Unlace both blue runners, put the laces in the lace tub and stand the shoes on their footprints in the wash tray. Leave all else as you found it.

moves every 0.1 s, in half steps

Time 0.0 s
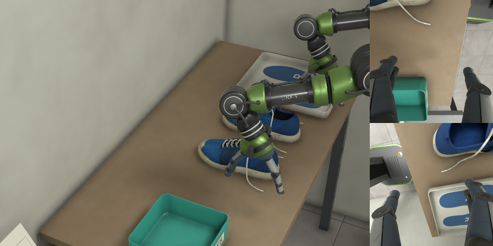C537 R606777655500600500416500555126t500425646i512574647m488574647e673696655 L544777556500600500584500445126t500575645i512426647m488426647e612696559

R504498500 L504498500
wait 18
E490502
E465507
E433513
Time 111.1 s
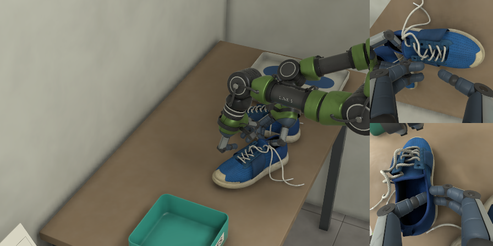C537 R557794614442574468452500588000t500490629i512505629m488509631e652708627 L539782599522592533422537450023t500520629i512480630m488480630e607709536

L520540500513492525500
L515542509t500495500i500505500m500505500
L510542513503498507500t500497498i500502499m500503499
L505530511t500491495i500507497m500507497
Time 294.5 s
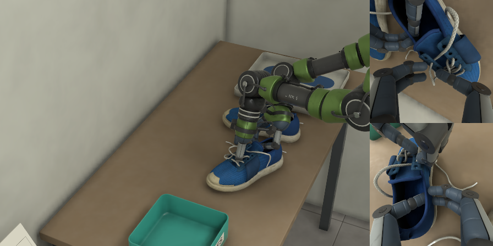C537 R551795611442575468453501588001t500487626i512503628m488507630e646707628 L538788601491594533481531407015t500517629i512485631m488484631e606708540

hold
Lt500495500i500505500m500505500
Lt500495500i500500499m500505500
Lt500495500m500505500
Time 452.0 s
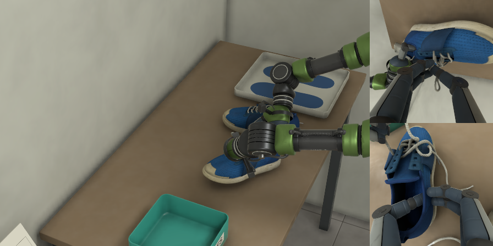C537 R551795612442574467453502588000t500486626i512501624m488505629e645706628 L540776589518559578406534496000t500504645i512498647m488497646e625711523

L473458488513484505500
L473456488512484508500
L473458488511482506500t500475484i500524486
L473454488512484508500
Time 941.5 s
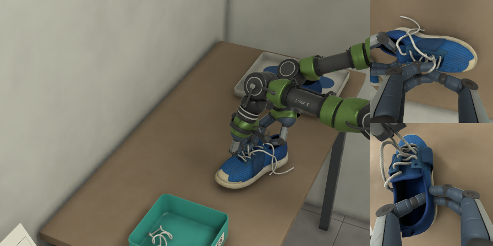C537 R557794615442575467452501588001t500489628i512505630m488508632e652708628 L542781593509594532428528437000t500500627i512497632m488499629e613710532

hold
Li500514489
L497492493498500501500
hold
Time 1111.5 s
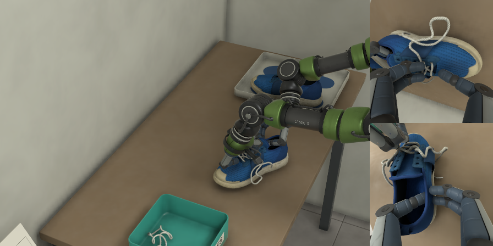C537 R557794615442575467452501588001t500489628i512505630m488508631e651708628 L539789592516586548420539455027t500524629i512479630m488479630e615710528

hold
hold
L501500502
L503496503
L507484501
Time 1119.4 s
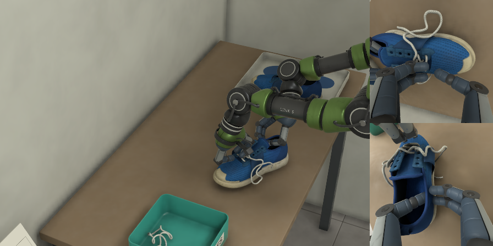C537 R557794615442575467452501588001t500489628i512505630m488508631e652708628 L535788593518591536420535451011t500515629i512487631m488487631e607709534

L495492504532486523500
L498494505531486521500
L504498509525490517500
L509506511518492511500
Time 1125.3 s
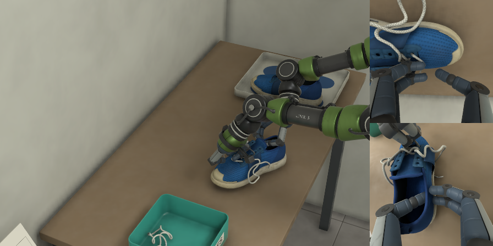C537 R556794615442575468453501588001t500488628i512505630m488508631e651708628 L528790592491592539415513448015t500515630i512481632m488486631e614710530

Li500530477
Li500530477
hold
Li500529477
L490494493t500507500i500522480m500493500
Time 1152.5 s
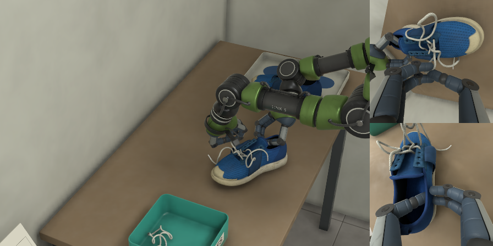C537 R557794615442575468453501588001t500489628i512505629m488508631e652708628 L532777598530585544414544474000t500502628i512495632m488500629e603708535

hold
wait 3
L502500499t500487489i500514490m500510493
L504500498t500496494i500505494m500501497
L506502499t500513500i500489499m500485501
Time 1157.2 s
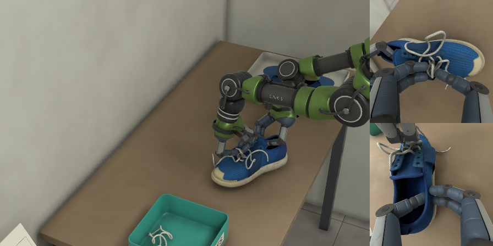C537 R557794615442575468453501588001t500489628i512505629m488508631e652708628 L538786597534592518419538455009t500514630i512488631m488488631e599706542

Lt500495500i500505500m500505500
Lt500495500i500505500m500505500
Lt500495500i500505500m500505500
Lt500495500i500505500m500506500
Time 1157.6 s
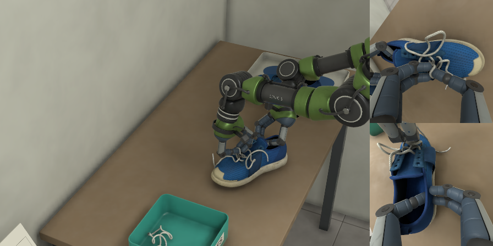C537 R557794615442575468453501588001t500489628i512505629m488508631e652708628 L538786597534592518419538455000t500508630i512493631m488493632e599706542

Lt500494500i500505500
Lt500499499i500506499m500507499
Lt500495497i500504498m500504497
Lt500488491i500509494m500510493
Lt500482486i500512491m500513490
Lt500481485i500514490m500515490
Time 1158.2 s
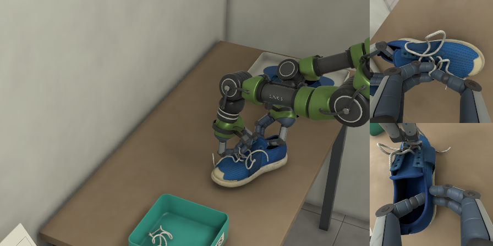C537 R557794615442575468453501588001t500489628i512505629m488508631e652708628 L538786597534592518419538455000t500506630i512496631m488496631e599706542

Lt500483487
Li500513492m500513492
Lt500486489
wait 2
L502498499
L499496498
L497492497
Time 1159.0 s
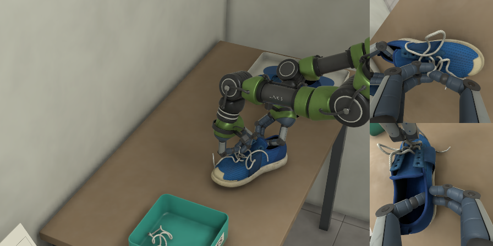C537 R557794615442575468453501588001t500489628i512505629m488508631e651708628 L538786597534592518419538455000t500503628i512497630m488498629e599706542

L493486494
L490480493
L484476490502500499500
L479472488503500497500
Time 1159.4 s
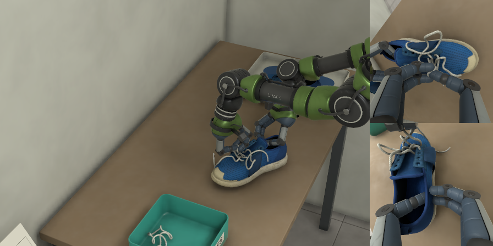C537 R557794615442575468453501588001t500489628i512505629m488508631e652708628 L536783595534592519420539455000t500503628i512497630m488498629e599706542

L476470485504500494500
L473470484505500491500
L473472484504500489500
L473474484506500489500
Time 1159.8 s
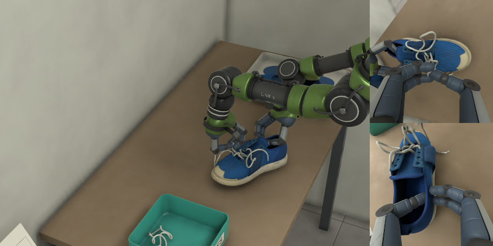C537 R557794615442575467452501588001t500489628i512505629m488508631e652708628 L532780593539590521422544456000t500503628i512497630m488498630e596705542

L470472483505500491500
L468472484506500493500m500512492
L468470484506500493500
L471472485506500493500
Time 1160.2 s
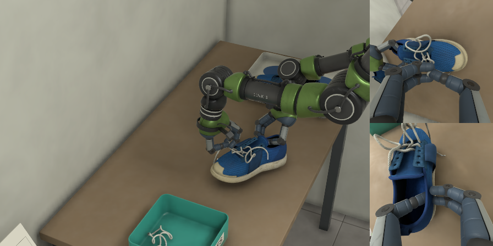C537 R557794615441574468452500588001t500489628i512506629m488508631e652708628 L530777591543587523424549457000t500503628i512497631m488498630e592704542

L475476487t500486488
hold
hold
hold
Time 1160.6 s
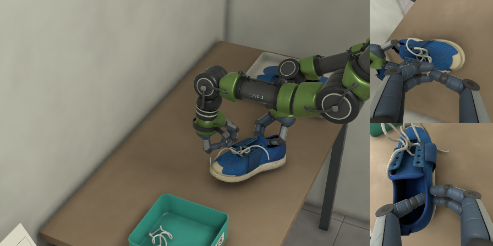C537 R556794615441574468452500588001t500489628i512506629m488508631e652708628 L528775590545586525425551458000t500503628i512497631m488498630e590703542

hold
hold
hold
hold
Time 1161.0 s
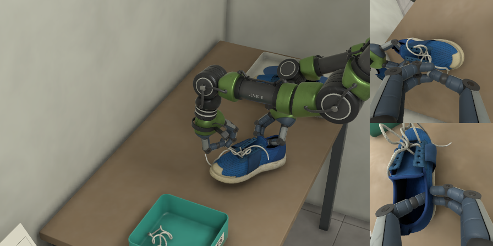C537 R556794615441574468453500588001t500489628i512506629m488508631e652708627 L527775590545586525425551458000t500503628i512497631m488498630e590703542

hold
hold
hold
hold
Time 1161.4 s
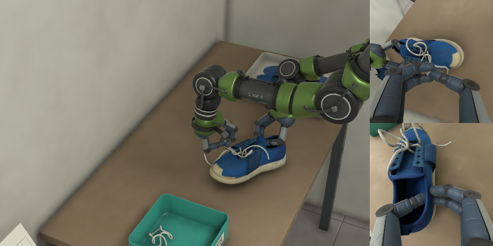C537 R556794615441575468453500588001t500489628i512506629m488508631e652708627 L527775590545586525425551458000t500503628i512497630m488498630e590703542

hold
hold
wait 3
L501500502
L503504503
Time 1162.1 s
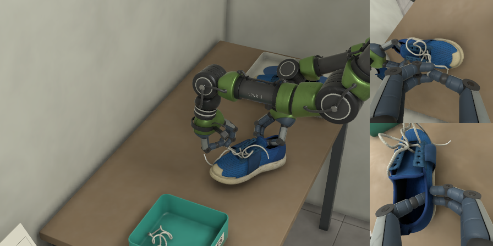C537 R556794615442575468453500588001t500489628i512506629m488508631e652708628 L527774590544586525425551458000t500503628i512497630m488498630e590703542

L506508504
L509510505t500486489
L509510505
L509510505
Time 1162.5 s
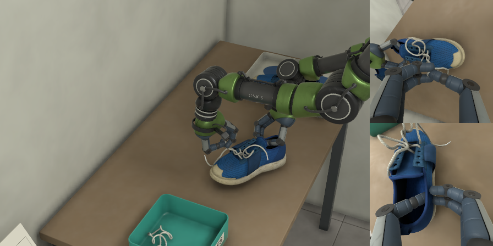C537 R556794615442575468453501588001t500489628i512506629m488508631e652708628 L527776590544586525425551458000t500503628i512497630m488498630e590703542

hold
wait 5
L503498503
hold
hold
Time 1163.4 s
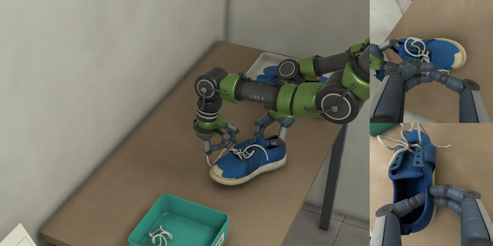C537 R556794615442575468453501588001t500489628i512506629m488508631e652708628 L528777591544586525425551458000t500503628i512497630m488498630e590703542

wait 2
Li500512492
L503500501t500496495i500503496m500503496
Lt500512500i500489499m500489499
Lt500518501i500484500m500483500
Lt500520503i500478501m500476502
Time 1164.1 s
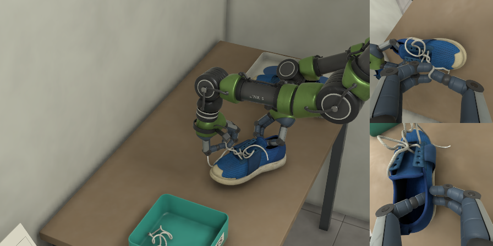C537 R556794615442575468453501588001t500489628i512506629m488508631e652708628 L528777591544586525425551458003t500510627i512490629m488491629e590703542

Lt500519503m500481502
Lt500510501i500491501m500490501
Lt500504501
L503498503
L505498502m500501500
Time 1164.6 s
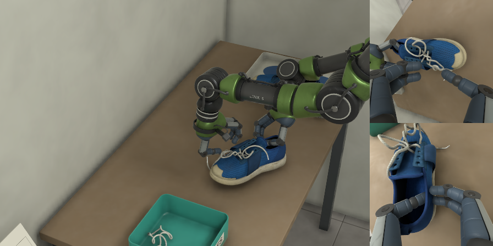C537 R556794615442575468453501588001t500489628i512506629m488508631e652708628 L528777591544586525425551458035t500526630i512475630m488474631e590703542

L508496503
L508486503
L505474502
L501464502497500503500
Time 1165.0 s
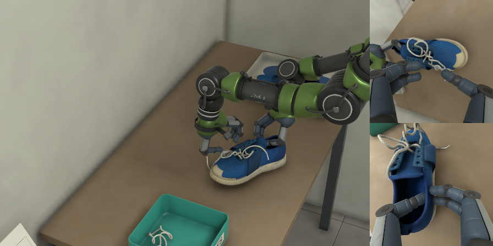C537 R556794615442575468453501588001t500489628i512506629m488508631e652708628 L529775591544586525425551458034t500526630i512475630m488475631e591703542

L497462503495500509500
L500468509492502517500
L503476512490504522500
L504486509490504518500
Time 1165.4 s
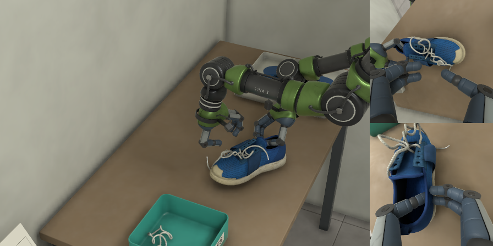C537 R556794615442575468453501588001t500489628i512506629m488508631e652708628 L528770592538590521421544457034t500526630i512475630m488475631e594704542

hold
hold
hold
hold
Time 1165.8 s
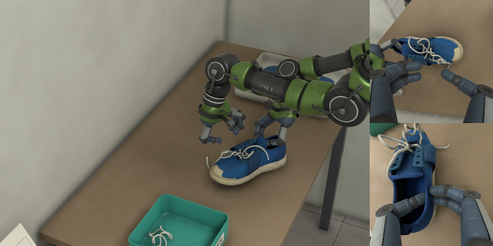C537 R556794615442575468453501588001t500489628i512506629m488508631e652708628 L528770592534592518419539457034t500526630i512475630m488475631e595705542

hold
hold
L504506500499486494500t500495500i500505500m500505500
L505514498499472487500
L506522495499462483500t500495500i500505500m500505500
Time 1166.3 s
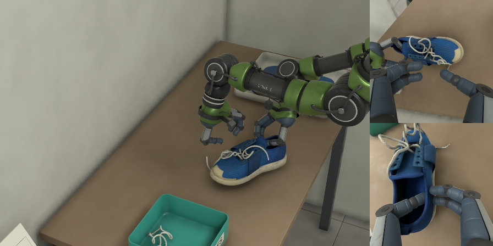C537 R556794615442575468453501588001t500489628i512506629m488508631e652708628 L529771592536591520422541452028t500523630i512478631m488478631e594704542

L507524492498458481500t500495500i500505500m500505500
L507524490500458480500t500496500i500505500m500505500
L507522492498456481500t500495498i500503499m500503499
L507522492498456481500t500498500i500502500m500502500
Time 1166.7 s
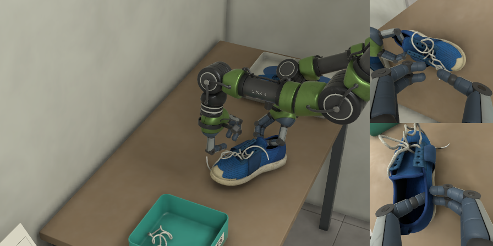C537 R556794615442575468453501588001t500489628i512505629m488508631e652708628 L529774591539588527438547438019t500518630i512483630m488483631e591703542

L507524492497456479500t500495498i500503499m500503499
L509524491499458478500t500500501i500501501m500501501
L507524492499458478500
L507522492498456481500t500502501
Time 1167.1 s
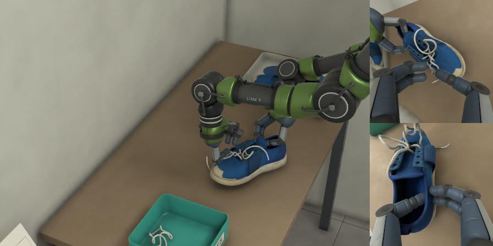C537 R556794615442575468453501588001t500489628i512505629m488508631e652708628 L530778590542583538463553424014t500516629i512484631m488485631e588702542

L507522492498458481500
L508516494499470487500
hold
hold
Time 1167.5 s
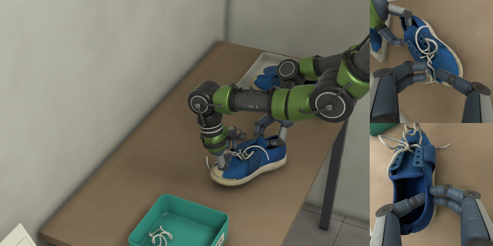C537 R556794615442575468453501588001t500489628i512505629m488508631e652708628 L531781589540580545482555418016t500517630i512484631m488484631e586701542

L503500501499498498500
hold
hold
hold
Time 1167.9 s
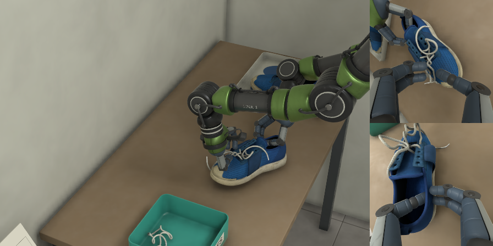C537 R556794615442575468453501588001t500489628i512505629m488508631e652708628 L531781589541579545484555418016t500517630i512484631m488484631e585701542

L508510507500498500500t500498499i500502499m500502499
L516520515500496500500t500494497i500505498m500505498
L521530521502494499500t500497499i500502499m500502499
L523532522502494499500t500494497i500505498m500505498
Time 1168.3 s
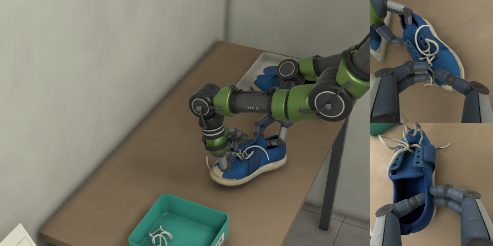C537 R556794615442575468453501588001t500489628i512505629m488508631e652708628 L532783590540579546485555418010t500514628i512487630m488487630e586701542

L516524517t500499500i500501500m500501500
L511514510t500502502i500500501m500499501
hold
hold
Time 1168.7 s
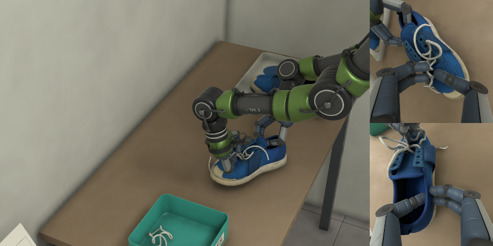C537 R556794615442575468453501588001t500489628i512505629m488508631e652708628 L535787592540579547487556418008t500513628i512488630m488488630e586701543

hold
hold
hold
hold
Lt500495500i500505500m500505500
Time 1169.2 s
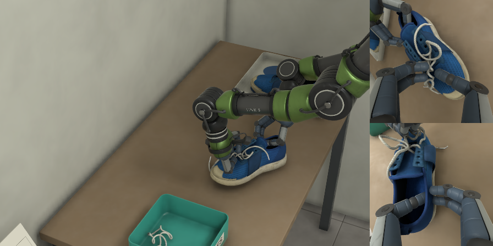C537 R556794615442575468453501588001t500489628i512505629m488508631e652708628 L535787592540579547487556418010t500514630i512488630m488487631e586701543

hold
Lt500495500i500505500m500505500
Lt500495500i500505500m500505500
Lt500495500i500505500m500505500
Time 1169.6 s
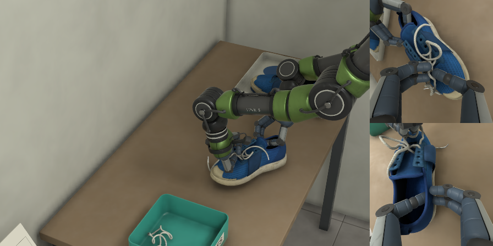C537 R556794615442575468453501588001t500489628i512505629m488508631e652708628 L535787592540579547487556418000t500509630i512492631m488492631e586701543

Lt500495500i500505500m500505500
Lt500494500i500506500m500505500
Lt500496499i500506499m500506499
Lt500492494i500506496m500506496
Lt500485488i500512492m500512492
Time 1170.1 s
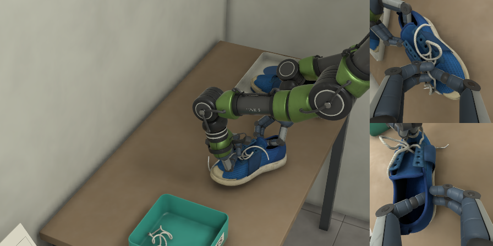C537 R556794615442575468453501588001t500489628i512505629m488508631e652708628 L535787592540579547487556418000t500506631i512496632m488496632e586701543

Lt500481484i500515489m500515490
Lm500514491
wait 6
L501496502
L500494500
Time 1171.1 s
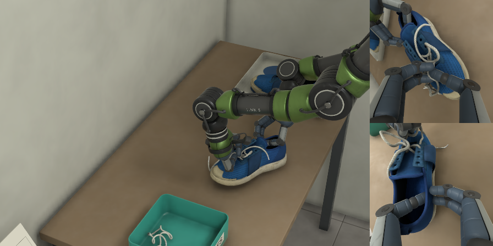C537 R556794615442575468453501588001t500489628i512505629m488508631e652708628 L535787592540579547487556418000t500504629i512496631m488499630e586701543

L500490500
L500486500
L498480501501500502500
L496474502504500500500
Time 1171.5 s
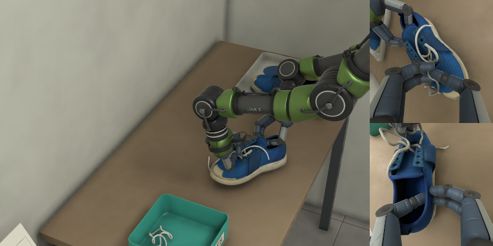C537 R556794615442575468453501588001t500489628i512506629m488508631e652708628 L535786592540579547487556418000t500505629i512496631m488499630e586701543

L495470502509500500500
L493468503511500500500
L494468505513500499500
L494466505513500499500
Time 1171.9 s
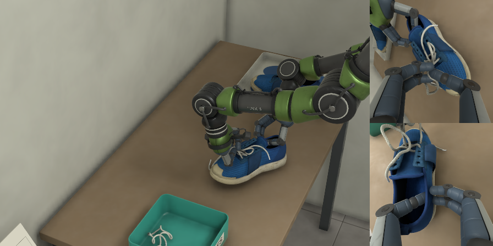C537 R556794615442575468453500588001t500489628i512506629m488508631e652708628 L534782593540576551487560421000t500504629i512496632m488499630e588702541

L493470503513500499500
L493476503
hold
hold
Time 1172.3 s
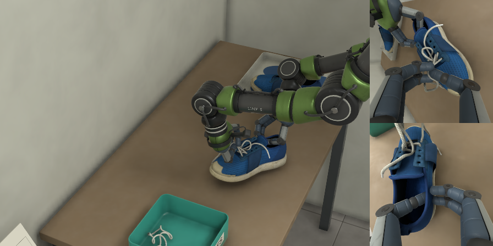C537 R557794615441574468453500588001t500489628i512506629m488508631e652708628 L534779594540574555487564424000t500504629i512496632m488499630e588703540

hold
hold
hold
hold
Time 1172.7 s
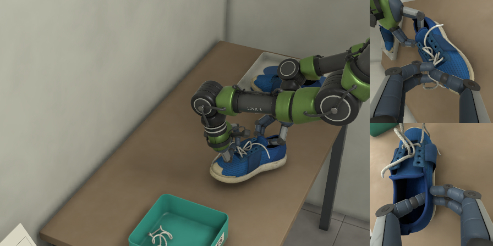C537 R557794615441575468453500588001t500489628i512506629m488508631e652708628 L534779594540573555487564424000t500504629i512496632m488499630e588702540

hold
hold
hold
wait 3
L501496502501500502500
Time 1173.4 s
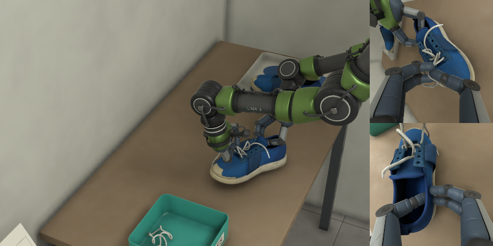C537 R556794615442575468453500588001t500489628i512506629m488508631e652708628 L533778594540573555487564424000t500504629i512496632m488499630e588702540

L503498503500500504500
L509500505
L511502506500500504500
L509502505500500504500
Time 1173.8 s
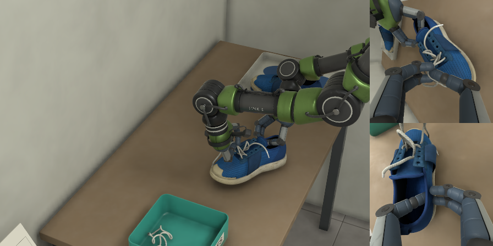C537 R556794615442575468453501588001t500489628i512506629m488508631e652708628 L534778594539574555486564424000t500504629i512496632m488499630e590703540

L506500504
hold
hold
hold
Lt500486489i500512491m500508494
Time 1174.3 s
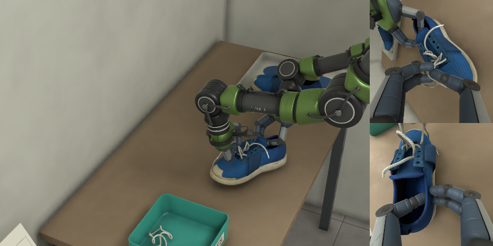C537 R556794615442575468453501588001t500489628i512506629m488508631e652708628 L535779595538575555485563424000t500504629i512496632m488499630e591704540

L503500501t500499495i500500496m500497498
Lt500513500i500489499m500483501
Lt500518500i500485499m500479501
Lt500520502i500481501m500480502
Lt500512501i500487500m500489500
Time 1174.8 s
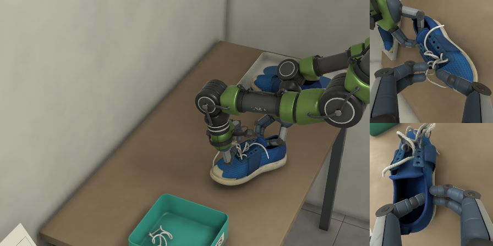C537 R556794615442575468453501588001t500489628i512506629m488508631e652708628 L535779595538575555485563424020t500519629i512484630m488481630e591704540

Lt500505501i500493500m500496500
Li500498500
hold
L505498502
L503492503
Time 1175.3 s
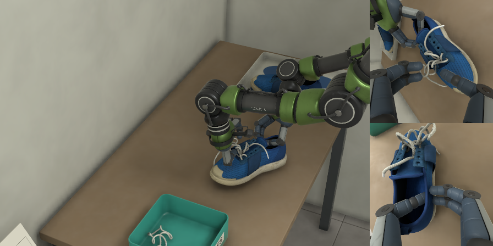C537 R556794615442575468453501588001t500489628i512506629m488508631e652708628 L535779595538575555485563424031t500524630i512477630m488477630e591704540

L498478501
L490462492
L480448476
L480450470
